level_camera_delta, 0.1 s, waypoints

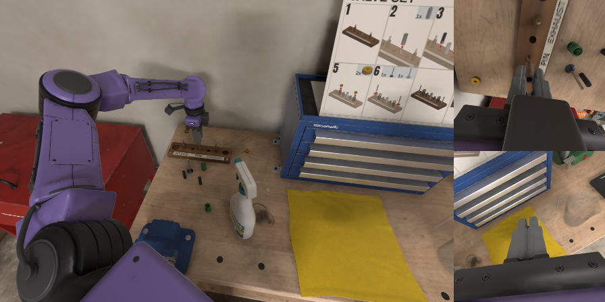R 422 273 129, 38 64 67, 87 1 -50, 4. L -111 572 588, 0 100 0, -14 0 -99, 14. Base. Head 35 48. Camera 1546, 0 74 67, 100 0 0

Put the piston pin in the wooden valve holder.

R500500500500501500499 L500503500500501499496 B500500500 E499500
